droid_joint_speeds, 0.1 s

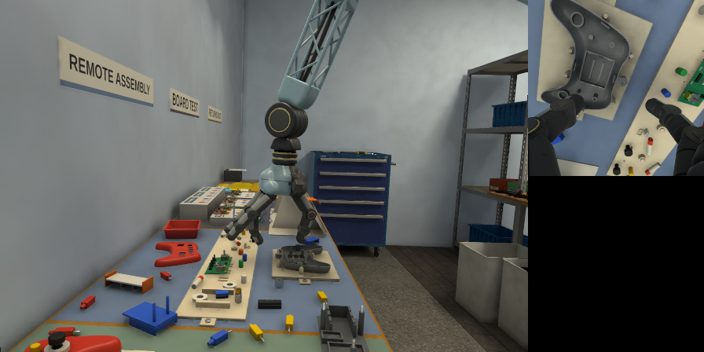R joints 45 49 1 108 -1 22 -42, 518 -438 864, 2 -1 -100, 100 -1 2, 84, tips 0 -55 176, 30 125 157, 0 52 178, -30 121 160. Torso joints 615. Camera 775 347 1103, -26 -96 -11, -97 26 3

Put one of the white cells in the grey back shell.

[0.27, 0.14, 0.29, -0.36, -0.40, 0.36, -0.80, 0.56, 0.000, 0.016, -0.002, 0.000, 0.000, 0.000, 0.000, -0.032, -0.050, 0.000, 0.000, 0.000, 0.000]
